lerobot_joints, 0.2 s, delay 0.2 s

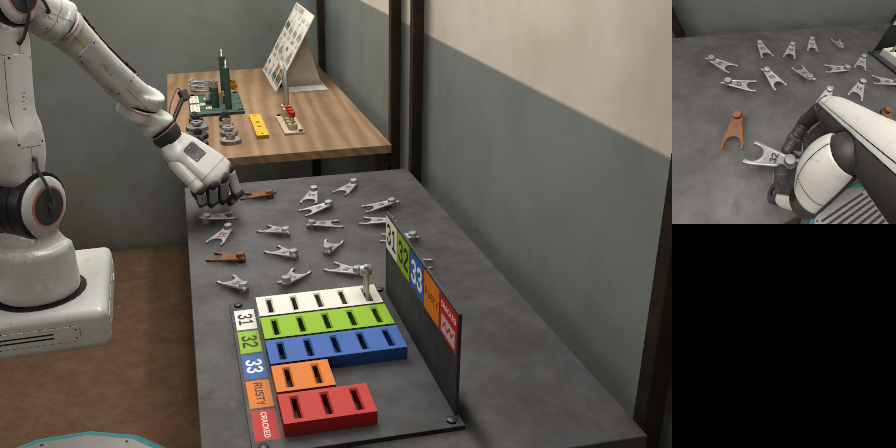R joints -52 -1 135 -62 45 132, 426 313 25, 15 42 -90, 72 -67 -19, 8, tips 25 44 155, 25 84 157, 9 63 89, -14 59 80, -31 59 73. Torso joints 392. Base. Camera 311 -1409 665, 20 90 -38, 97 -23 -2
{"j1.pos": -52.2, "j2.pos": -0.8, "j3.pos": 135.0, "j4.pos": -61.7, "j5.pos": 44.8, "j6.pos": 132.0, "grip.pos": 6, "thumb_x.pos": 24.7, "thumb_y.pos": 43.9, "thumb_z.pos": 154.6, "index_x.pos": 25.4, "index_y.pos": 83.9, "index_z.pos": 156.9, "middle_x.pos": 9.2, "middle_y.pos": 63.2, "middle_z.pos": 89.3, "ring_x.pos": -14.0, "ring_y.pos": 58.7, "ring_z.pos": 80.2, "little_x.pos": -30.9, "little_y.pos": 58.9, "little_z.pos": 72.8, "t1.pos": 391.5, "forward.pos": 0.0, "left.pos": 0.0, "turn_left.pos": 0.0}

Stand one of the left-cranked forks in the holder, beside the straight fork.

{"j1.pos": -35.6, "j2.pos": -4.7, "j3.pos": 131.1, "j4.pos": -31.3, "j5.pos": 43.8, "j6.pos": 112.8, "grip.pos": 0, "thumb_x.pos": 25.7, "thumb_y.pos": 54.0, "thumb_z.pos": 150.7, "index_x.pos": 27.3, "index_y.pos": 73.8, "index_z.pos": 151.8, "middle_x.pos": 9.2, "middle_y.pos": 63.4, "middle_z.pos": 88.9, "ring_x.pos": -14.3, "ring_y.pos": 61.5, "ring_z.pos": 78.8, "little_x.pos": -30.3, "little_y.pos": 58.7, "little_z.pos": 72.8, "t1.pos": 391.6, "forward.pos": 0.0, "left.pos": 0.0, "turn_left.pos": 0.0}
